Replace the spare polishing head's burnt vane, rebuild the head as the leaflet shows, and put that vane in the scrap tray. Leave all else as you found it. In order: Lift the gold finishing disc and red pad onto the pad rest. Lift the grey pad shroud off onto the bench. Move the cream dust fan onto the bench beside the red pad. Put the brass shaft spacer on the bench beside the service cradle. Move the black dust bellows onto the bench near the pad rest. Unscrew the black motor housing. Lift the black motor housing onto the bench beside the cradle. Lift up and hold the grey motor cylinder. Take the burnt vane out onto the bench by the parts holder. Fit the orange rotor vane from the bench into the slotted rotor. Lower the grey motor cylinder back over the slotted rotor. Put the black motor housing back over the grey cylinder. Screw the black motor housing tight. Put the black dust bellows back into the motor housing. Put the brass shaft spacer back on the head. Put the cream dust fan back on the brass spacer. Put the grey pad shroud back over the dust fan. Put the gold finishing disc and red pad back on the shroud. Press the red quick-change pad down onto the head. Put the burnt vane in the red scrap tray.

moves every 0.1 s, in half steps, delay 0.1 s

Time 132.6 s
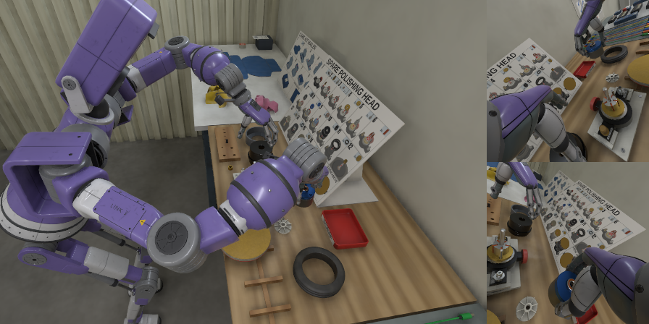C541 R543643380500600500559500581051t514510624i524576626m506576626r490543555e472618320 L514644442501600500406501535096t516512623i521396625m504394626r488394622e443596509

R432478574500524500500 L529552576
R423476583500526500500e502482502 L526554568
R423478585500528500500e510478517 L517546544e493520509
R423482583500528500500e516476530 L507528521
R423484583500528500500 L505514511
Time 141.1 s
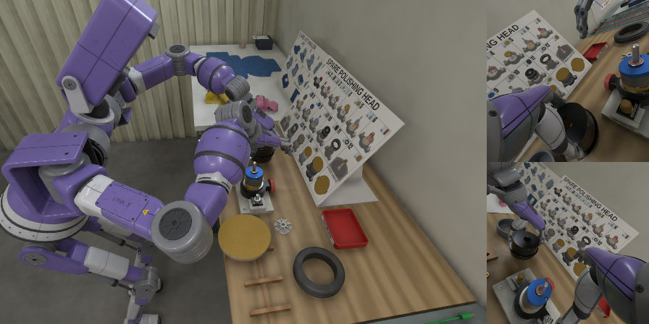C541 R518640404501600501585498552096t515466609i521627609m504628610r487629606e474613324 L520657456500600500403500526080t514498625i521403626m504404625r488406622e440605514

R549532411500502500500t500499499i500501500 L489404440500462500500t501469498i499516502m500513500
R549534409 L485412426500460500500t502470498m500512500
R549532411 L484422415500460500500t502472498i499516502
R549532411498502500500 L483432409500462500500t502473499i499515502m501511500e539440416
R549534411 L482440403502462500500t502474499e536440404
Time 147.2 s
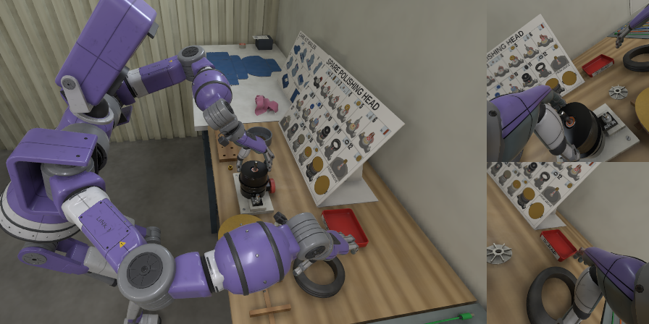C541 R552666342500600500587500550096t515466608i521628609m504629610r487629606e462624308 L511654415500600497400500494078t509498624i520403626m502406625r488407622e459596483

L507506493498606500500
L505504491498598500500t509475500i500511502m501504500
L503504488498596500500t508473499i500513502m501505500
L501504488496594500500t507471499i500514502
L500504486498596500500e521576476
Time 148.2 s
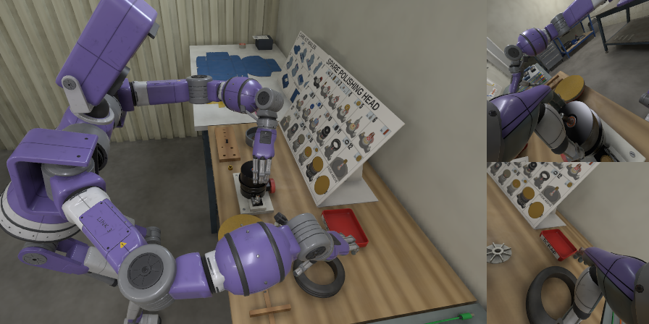C541 R552667342500600499587500550096t515466608i521628609m504629610r487629606e462624308 L514655413497600501517500598080t515500625i518402626m502407625r488407622e463618480

L494502497t500501500i500498500m500498500r500497500
Lt499500501i500498500m500497500r500497500
Lt499507499i501496499m501490500r500491500
Lt500510498i502496499m501489500
Lt500509498i503496499m502492500r500492500
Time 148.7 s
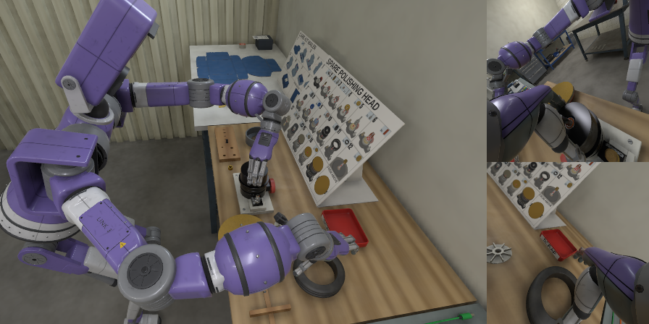C541 R552667342500600500587500550096t515466608i521628609m504629610r487629606e462624308 L513655413497600501534501594093t515506624i519398625m502399626r488399622e465618472

L500502498t500504499
L502502498r500497500
hold
hold
hold
L500500502500454500500
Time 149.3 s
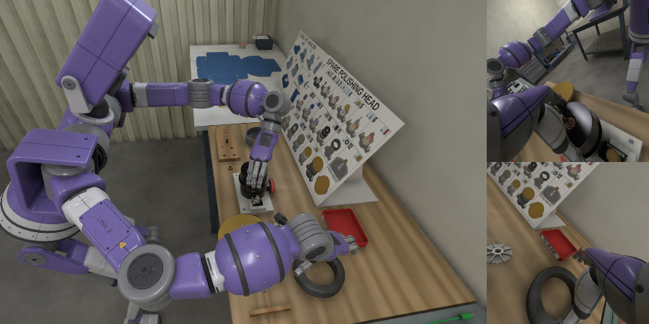C541 R552667342500600500587500550096t515466608i521628609m504629610r487629606e462624308 L513656413497600501534501594096t515512623i521394624m504394626r488393622e465618472

L500500504500408500500
L497500508500390500500e458494612
L495498505498392498500
L496498501498400498500
L494498499498404498500
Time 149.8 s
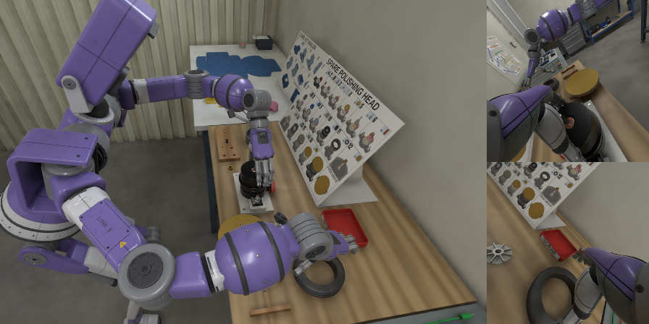C541 R552667342500600500587500550096t515466608i521628609m504629610r487629606e462624308 L513656414497600500466499594096t515512623i521394624m504394626r488393622e458617490

L496500500500406500500
L496500500500402500500
L496500500500400500500
L498500498500392500500
L500500498502386500500
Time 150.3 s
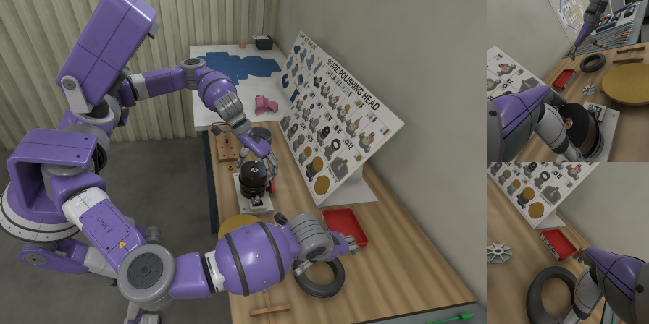C541 R552667342500600500587500550096t515466608i521628609m504629610r487629606e462624308 L512656414499600498407500536096t515512623i521394624m504394626r488393622e457609492

L499500496502382500500
L499500496502380500500e533490393
L498500498504384502500e524474390
Re502498500 L498500498504382502500t500493502i500502501m500502500r500503500e515456381
L500500498504382502500t500490501i500507501m500507499r500508500e507470382
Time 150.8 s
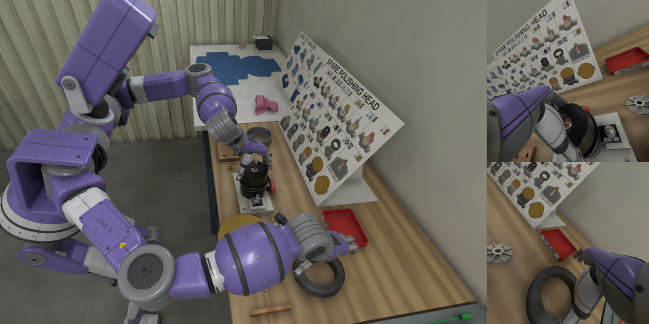C541 R552667342500600500587500550096t515466608i521628609m504629610r487629606e462624308 L512656413501600498421499439096t515512623i521394624m504394626r488393622e465605470

L500500498502388502500t500491501i500511501m500511500r500512500
L500498498502424502500t500495500i500506500m500510500r500510499
Lt500496500i500505500m500505500r500504500
L498500500500494500500t500494501m500501500r500504500
Lt501480501i499511502m500505500e500494500
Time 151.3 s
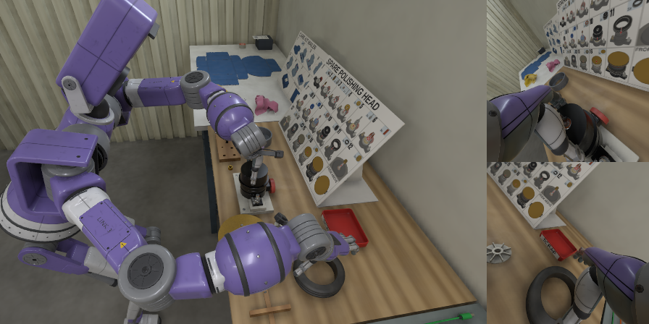C541 R553667342500600500587500550096t515466608i521628609m504629610r487629606e462624308 L512655413500600500485500401084t515502624i522403625m504403625r488406622e466604449

Lt501467499i499518502m500509500
Lt500469499m500510500
L500500500500506500500t500471499i499518501m500511500
L500500500500542500500r500501500
L500502500500586500500
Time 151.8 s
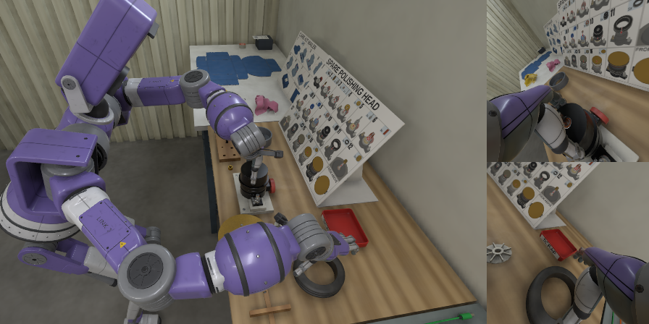C541 R552667342500600500587500550096t515466608i521628609m504629610r487629606e462624308 L512655413501600500484500401080t516499625i522404626m504403625r488408622e466603449

L500502502500610500500e493474592
L500502502500618500500t500472499m501510500
L500500502500616500500i499517501e479482604
L502500502500616500500i499516501m501509500
L502502502500620500500
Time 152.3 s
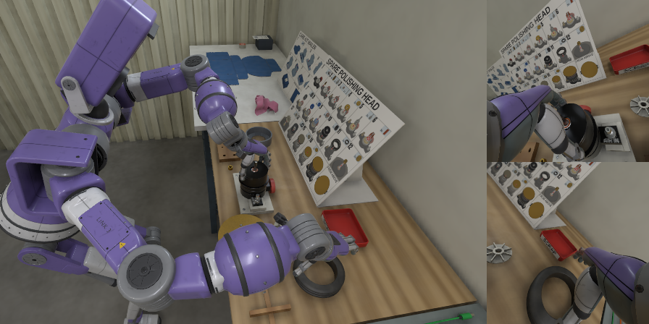C541 R552667342500600500587500550096t515466608i521628609m504629610r487629606e462624307 L512655413500600500413500451080t516499625i521405626m504404625r488408622e463598471

L504502502500618500500e468522597
L504500500498612500500t499472499
Re500502500 L504502500498602500500e477516554
L506500501498598500500
L506500501498592500500
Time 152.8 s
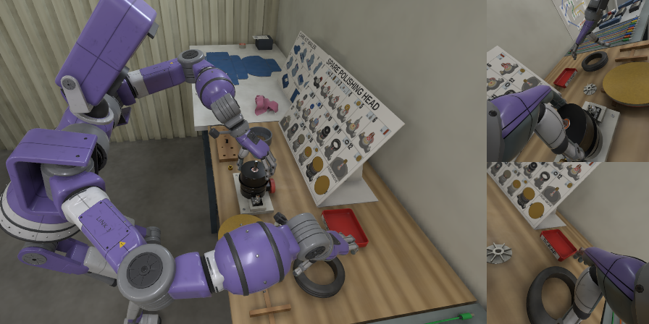C541 R552667342500600500587500550096t515466608i521628609m504629610r487629606e462624308 L511655413500600501408500540080t516500625i521405626m504404625r488409622e456602492

L508500499498592502500
L508500497498594500500e519568478
L506500497498598500500t497474499i499514501m501507500e530570453
L506500497500604502500t498487501i500506501m500503500
L506500497500612502500t499500500i500499500m500499500
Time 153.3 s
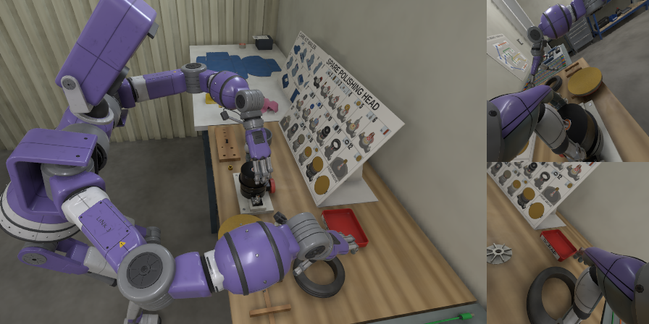C541 R552667342500600499587500550096t515466608i521628609m504629610r487629606e462624308 L511656413501600500476500597080t518501625i522406626m504405626r488409622e458615491

L504500497498590500500t499500500i499499500m500498500r500499500
L502500496498546500500t497501500i499498500m500498500r500498500
Lt497500500i499498500m500497500r500497500
L498500498t497501501i500497500m500496500r500496500
Lt497508499i500492499m500491500r500487500
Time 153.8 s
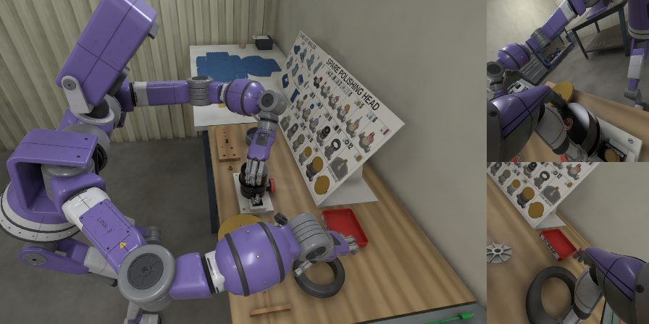C541 R552667342500600500587500550096t515466608i521628609m504629610r487629606e462624308 L512656413501600499534500594087t519504624i521403626m504403626r488407622e464618476

Lt496508498r500488500
L500500500502480502500t497507498i500495499
L502500500502436502500t499503499r500497499e478496562
L502500502500402500500t501500500
L498500502498392500500t501498501r500499500e463474586
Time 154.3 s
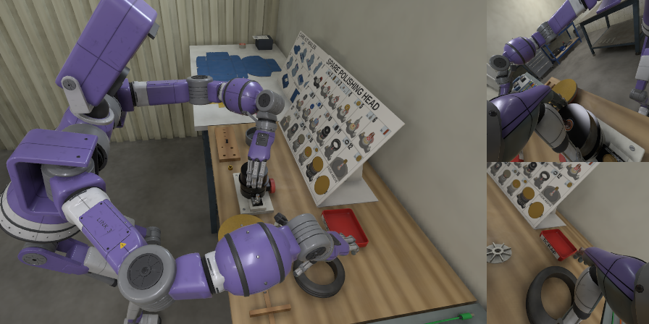C541 R552667342500600500587500550096t515466608i521628609m504629610r487629606e462624308 L512656413500600501516499599096t514514622i521394624m504394626r488394622e463618481

L498500500498398500500
L498500498498402500500
L500498500498404500500
L500498500498404500500
L500500500500402500500
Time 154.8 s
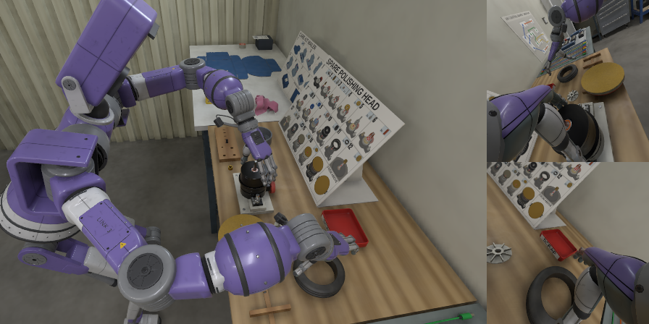C541 R552667342500600500587500550096t515466608i521628609m504629610r487629606e462624308 L512656413500600500432500573096t515512623i521394624m504394626r488393622e456609494

L500500498500396500500
L500500498500388500500
L500500498500382500500
L500500500502382500500
L500500500502382500500e529496395
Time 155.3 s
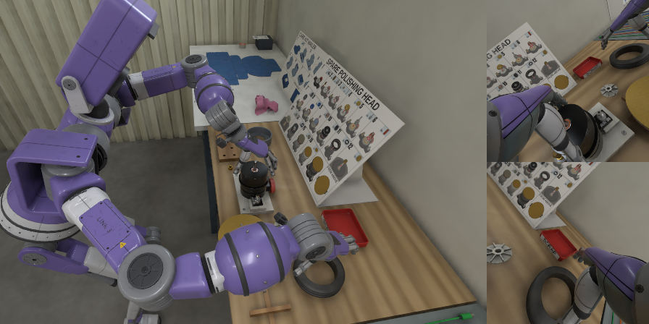C541 R552667342500600500587500550096t515466608i521628609m504629610r487629606e462624308 L512656413500600499401500488096t515512623i521394624m504394626r488393622e461603482

Re500498500 L498502500502382502500e520488388
L498500500502382502500t500494501i500504501m500504499r500505500e510478388
L500500500502382502500t500489501i500510501m500510499r500510500
L498498498502398500500t500488501i500512501m500512500r500511500
L496500498502442502500t500500501i500505500m500506501r500504500
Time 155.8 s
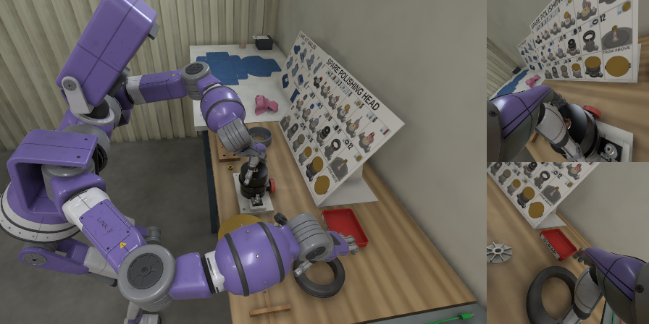C541 R552667342500600499587500550096t515466608i521628609m504629610r487629606e462624307 L512656413501600499451500413096t515510623i521397625m504397625r488396622e466601456

Lt501498502r500505500
Lt501479505i499512502m500507500r500504500
L498502498500500500500t501460501i499522501m500512499
Lt502453498i499527501m500515499r500502500
Lt501456497i498528500m500516499
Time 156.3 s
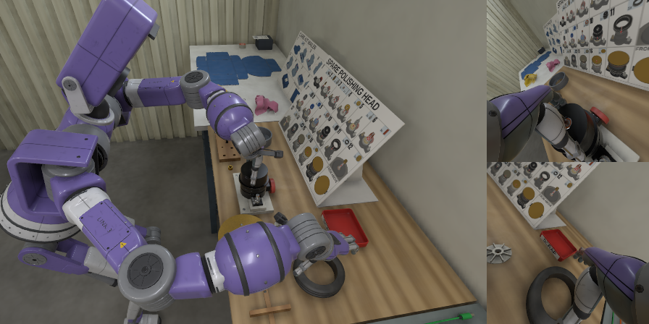C541 R552667342500600500587500550096t515466608i521628609m504629610r487629606e462624308 L512655413500600500484500401083t516502626i522404626m504404625r488407622e466604449

L500502502500516500500i498530500m500518499r500501500e498488514
L500502502500560500500r500502500
L500500502498598500500
L500500502498616500500t500459497r500507500e490474601
L502502502500618502500
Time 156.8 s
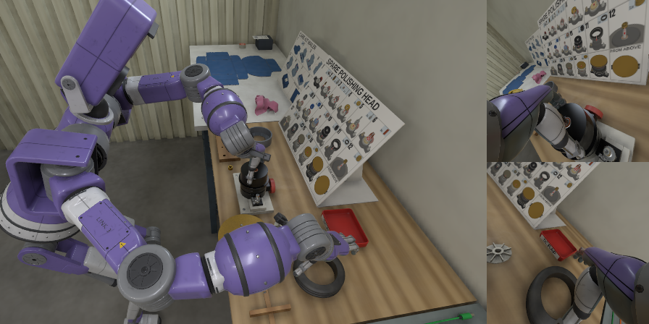C541 R552667342500600500587500550096t515466608i521628609m504629610r487629606e462624308 L512656413501600501459501409079t516498626i521404626m503404625r487408622e465600457

L502502502500618502500
L502500502498620502500t498457497r501501500e473502607
L504502502498618502500
L504502502498616500500e469522589
L504500502498610500500m502516499r500503500
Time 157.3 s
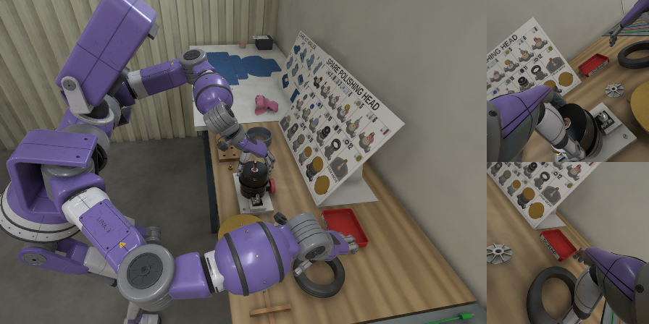C541 R552667342500600500587500550096t515466608i521628609m504629610r487629606e462624308 L511656413500600501400500499080t516500626i521405626m503405625r487410622e460599483

Re500498500 L506500501498602502500e478516548
L506500501498594502500
L506500499498592502500t498456497r500501500
L508500499500594502500
L508500497500596500500e524572467
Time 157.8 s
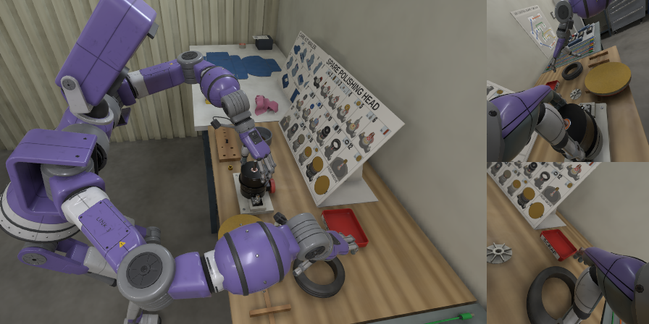C541 R552667342500600500587500550096t515466608i521628609m504629610r487629606e462624308 L511656413500600500437500578080t516500626i521405626m504405625r487410622e455605495

L506500497500600500500t497467499i499521500m501512499
L506500497500610502500t498489501i499507501m500504500r501500500
L507500495500608500500t499500500i500499500m500499500r500499500
L505500495500572500500t498501500i499498500m500498500r500498500
Lt497500500i499498500m500497500r499497500
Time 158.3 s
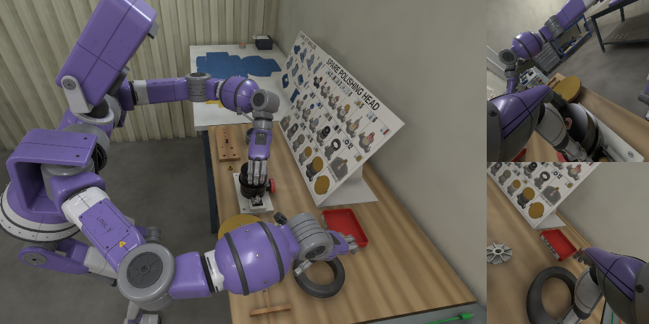C541 R552667342500600499587500550096t515466608i521628609m504629610r487629606e462624307 L512656413501600499521501598082t519503626i522405626m504405626r488410622e463618480

L500500498502506502500t496499500i500498500m500497500r500497500
Lt496501500i500494499m500493500r500493500
Lt496504499i500493499m500491500r500490500
L500498498500498500500t496506498i500494499r500488500
L502500498502462500500t496505498i500497499
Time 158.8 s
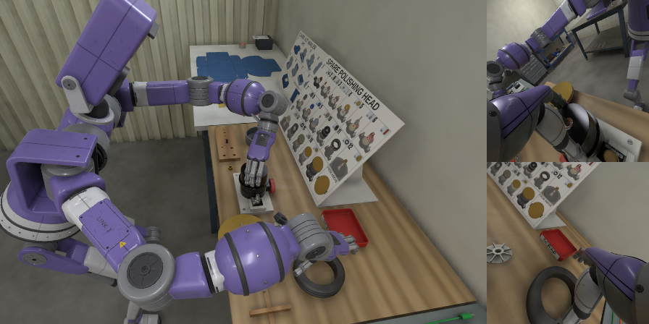C541 R552667342500600500587500550096t515466608i521628609m504629610r487629606e462624307 L512656413500600499534501594093t517508625i522399625m504399626r487404622e464618476

L502500500502418500500e472492579
L500500502500394500500t500501500
L498498502498394500500i500497499r500499500
L498500500498396500500t502499501e474458551
L500500500498402500500
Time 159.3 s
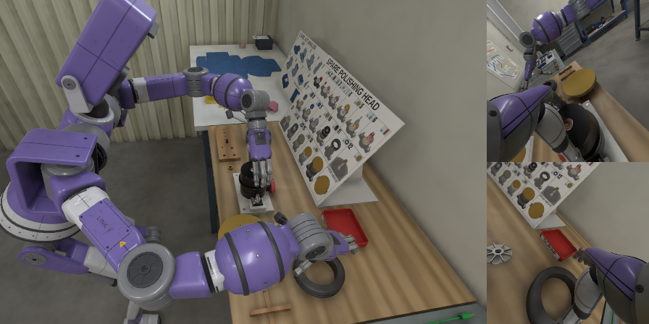C541 R552667342500600500587500550096t515466608i521628609m504629610r487629606e462624308 L512656413500600501470499596096t514513623i521398625m504394626r487394622e458615491

L498500500498404500500e493464507
L498500500498402500500
L500500498498398500500
L502500498500392500500
L502500498500386500500e534478424
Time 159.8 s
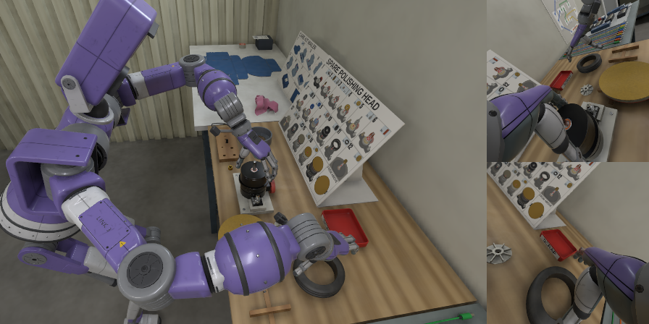C541 R552667342500600500587500550096t515466608i521628609m504629610r487629606e462624308 L512656413500600500408500540096t515512623i521395625m504394626r487393622e457606492

L500500498502382500500
L500498500502382500500e533490397
L498500500502380500500
Re500502500 L498502500502380502500t500496501i500501500m500501499r500501500e516482385
L498502498502380502500t500490502i500507501m500507500r500507500e508482384
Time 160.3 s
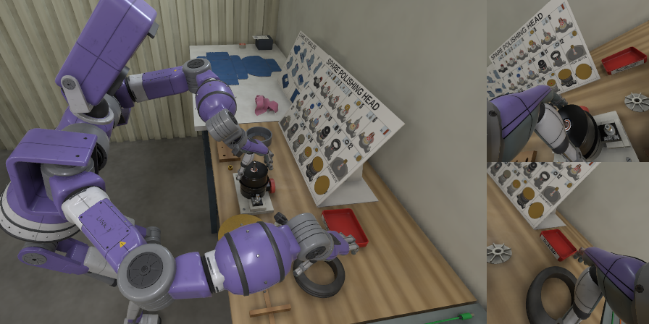C541 R552667342500600500587500550096t515466608i521628609m504629610r487629606e462624308 L512656413501600499418500443096t515512623i521395625m504394626r487393622e464603470

L500496498502382500500t500491501i500511501m500512500r500512500
L496500498502416502500t500493500i499498499m500511500r500511500
L494502497500458502500t500496500m500505500r500504500
L494502499500490502500i499499500m500501500r500503500
Lt500480501i500512502m499506500
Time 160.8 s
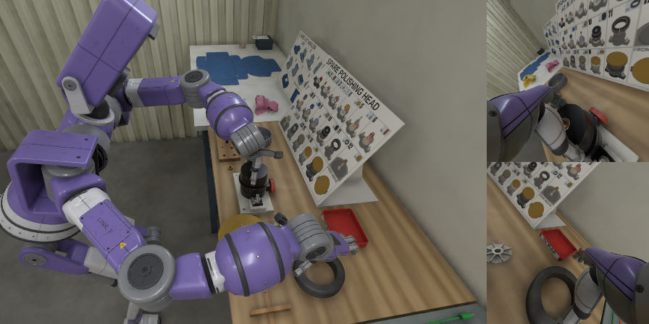C541 R552667342500600500587500550096t515466608i521628609m504629610r487629606e462624307 L512656413501600500483500401085t515502624i521401626m504403625r487405622e466603449

Lt501464499i500522503m499512500
Lt501460497i499522502m500514500
Lt501463496m500515499
L500502500500532500500t501464496r500501500
L502502500500578500500e496472562
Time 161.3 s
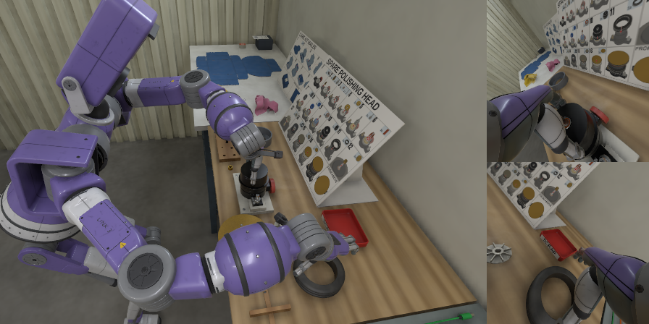C541 R552667342500600500587500550096t515466608i521628609m504629610r487629606e462624307 L512656413500600500483500401080t516498625i521403626m504403625r487407622e466603449

L502502500500610500500t500466497i500520502
L502502502500616500500t499468498i501518502m502514500
L502502500500618500500t499469498i502517502m502513500e481486606
L502502500500618500500t497470498i502516502m502512500
L502502500500622500500t496469498
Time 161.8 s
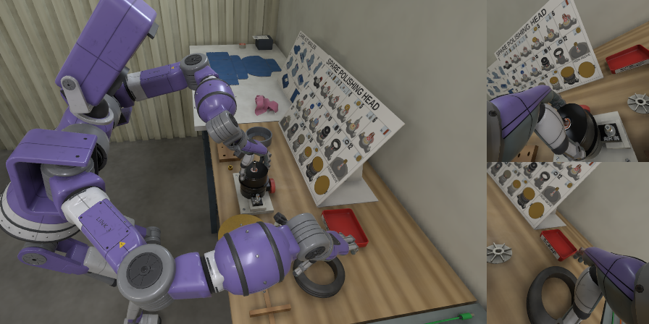C541 R552667342500600500587500550096t515466608i521628609m504629610r487629606e462624308 L512656413500600500410500456080t518499625i519404626m503404625r487407622e463598470

L502502498500620500500e468514597
L504502500500616500500t491470498i501514501m502511500
L503502504498610500500t487472498i501512501m502510500e472520565
L503502504498602500500t484473498i501510501
L505500505498598500500t483475498i502509501m503509500e491530527
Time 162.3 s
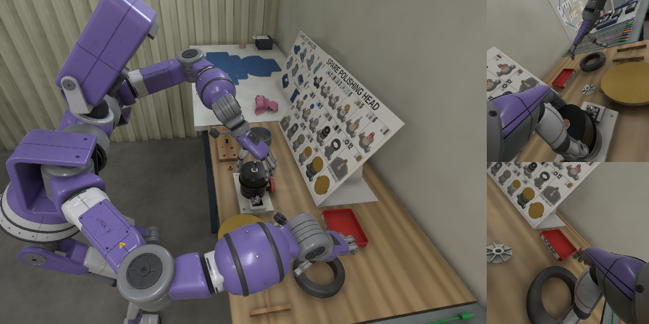C541 R552667342500600500587500550096t515466608i521628609m504629610r487629606e462624307 L511656412500600500414499551078t522499625i521406626m503405625r487407622e457601491

L509500505498592500500t488475499i500508501
L514500504498596498500t492475499e516568486
L514500504498600498500t493474499e527576461
L514500504498606500500t496485500i499503500m500505500
L514500502500612500500t499498500i499500500m499500500
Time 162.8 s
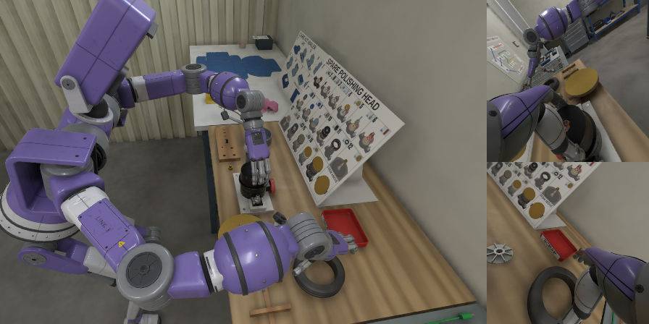C541 R552666342500600499587500550096t515466608i521628609m504629610r487629606e462624308 L510656413500600500481500598079t517501625i524407627m506405626r487407622e458614492

L510500497498596500500t498501500i500499500m499499500r500499500
L507500495498554502500t496501500i500499500m499498500r500498500
Lt497500501i500499501m500497500r500497500
Lt497500501i500498501m500496500r500496500
Lt497506499i499494499m500492500r500491500
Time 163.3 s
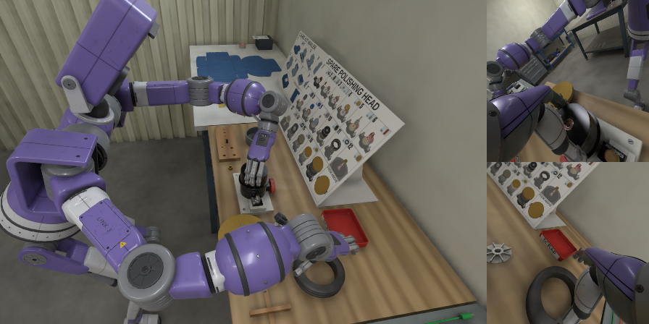C541 R552667342500600500587500550096t515466608i521628609m504629610r487629606e462624308 L512656413500600499534501594088t517506624i524403627m505402626r487405622e464618475

L500502500500486500500t498508498i498493498m499492500r500491500
L502502500502444500500t498507498i497491497r500492500e478496562
L502500502502406500500t499503499i498495498r500495500
L498498502500394500500
L498498500498396500500t501499501
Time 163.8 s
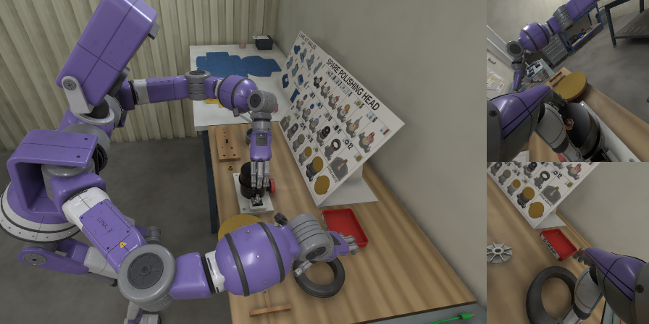C541 R552667342500600500587500550096t515466608i521628609m504629610r487629606e462624307 L512656413500600501500499600096t514514622i521394624m505394626r487394622e461616485

L498498498498400500500e475452543
L498500500498404500500
L500500500498406500500e496466501
L500500500498400500500
L500498498500396500500
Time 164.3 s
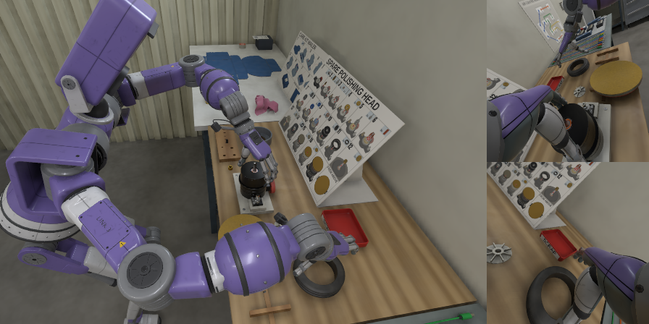C541 R552667342500600500587500550096t515466608i521628609m504629610r487629606e462624308 L512656413500600500417500556096t515513623i521394624m505394626r487393622e456607494

L500500498500392500500
L500500498500384500500
L502500500502382500500e534486405
L500498498502380500500
Re502500500 L500500498502382500500e522492388
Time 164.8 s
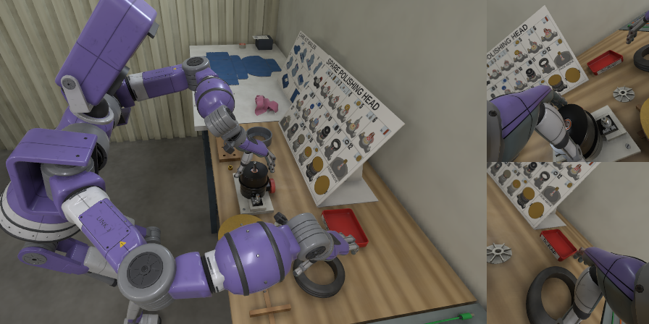C541 R552667342500600500587500550096t515466608i521628609m504629610r487629606e462624308 L512656413500600499408500462096t515513623i521394624m504394626r487393622e462603478

Re502502500 L498502500502384502500t500493502i500508502m499503500r500504500e514490389
L498500500502384502500t500491502i500510502m499509500r500509500
L498498500502394502500m500511500r500511500e504512406
L496502498502430502500t500499501i500505500m500510500r500509499
L498500500t500502500i500499500m500504500r500504500
